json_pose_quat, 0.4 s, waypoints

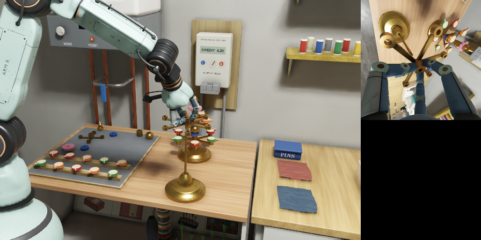R 287 -428 276, 50 -14 -85, 82 -25 52, 16, tips 0 -17 134, 13 5 149, -15 6 150. Base. Camera -695 -660 676, 90 23 -38, 25 -97 0
{"arm": {"position": [0.287, -0.428, 0.276], "rotation": [0.215, 0.773, 0.575, 0.163], "gripper": 0.016, "thumb": [0.000, -0.017, 0.134], "index": [0.013, 0.005, 0.149], "middle": [-0.015, 0.006, 0.150]}, "base": [0.000, 0.000, 0.000]}

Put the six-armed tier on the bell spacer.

{"arm": {"position": [0.288, -0.429, 0.245], "rotation": [0.206, 0.794, 0.553, 0.144], "gripper": 0.001, "thumb": [0.000, -0.015, 0.133], "index": [0.004, 0.002, 0.146], "middle": [-0.004, 0.003, 0.146]}}
